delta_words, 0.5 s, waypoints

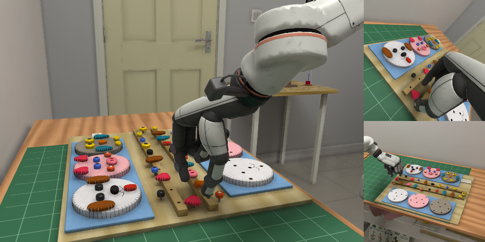R 28 252 519, -4 100 6, -62 -7 78, 22, tips 21 36 176, 22 98 178, 9 62 106, -14 57 94, -31 56 85. Base. Camera 321, 0 26 96, 100 -1 0

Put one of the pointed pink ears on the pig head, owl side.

R down 33 away 1 cw 3 close 1t500500500i500500500m500500500r500500499l500500500 B500500500
